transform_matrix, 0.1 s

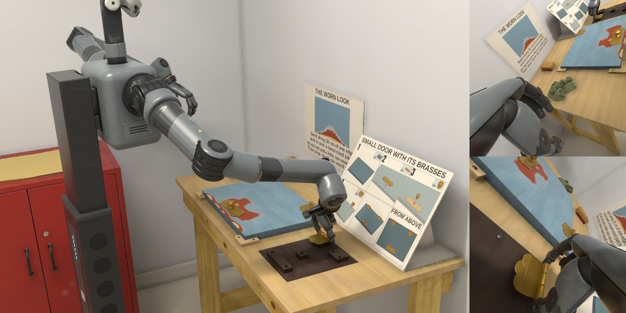R 489 -490 30, 24 -5 -97, 26 96 2, 34, tips 14 12 123, 27 81 125, 6 44 69, -13 40 61. L 429 392 246, -6 -5 -100, -69 73 0, 41, tips 17 -18 123, 26 -75 125, 6 -75 125, -15 -75 121. Camera -452 -1630 803, 46 83 -33, 86 -50 -5
right matrix: -0.934 0.264 0.241 0.489 0.261 0.964 -0.048 -0.490 -0.245 0.018 -0.969 0.030; gripper: 0.034; thumb: 0.014 0.012 0.123; index: 0.027 0.081 0.125; middle: 0.006 0.044 0.069; ring: -0.013 0.040 0.061
left matrix: -0.723 -0.688 -0.058 0.429 -0.686 0.725 -0.052 0.392 0.078 0.002 -0.997 0.246; gripper: 0.041; thumb: 0.017 -0.018 0.123; index: 0.026 -0.075 0.125; middle: 0.006 -0.075 0.125; ring: -0.015 -0.075 0.121

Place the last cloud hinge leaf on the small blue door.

right matrix: -0.934 0.264 0.241 0.489 0.260 0.964 -0.048 -0.490 -0.246 0.018 -0.969 0.031; gripper: 0.020; thumb: 0.019 0.040 0.118; index: 0.025 0.054 0.119; middle: 0.006 0.044 0.066; ring: -0.013 0.041 0.058
left matrix: -0.723 -0.688 -0.058 0.429 -0.686 0.725 -0.053 0.392 0.079 0.002 -0.997 0.246; gripper: 0.040
